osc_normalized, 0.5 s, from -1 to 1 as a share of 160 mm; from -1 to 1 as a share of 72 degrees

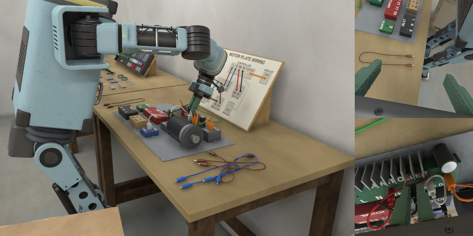R 460 -130 61, -47 -1 -88, 0 -100 1, 10. L 209 377 259, 1 -69 -72, -100 -1 1, 100. Base. Camera -190 -1262 518, 43 83 -35, 89 -46 0

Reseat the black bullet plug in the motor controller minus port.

[0.003, 0.006, 0.017, 0.002, 0.003, 0.000, 1.00, 0.090, -0.134, -0.004, -0.064, -0.002, 0.000, -0.09, 0.000, 0.000, 0.000]
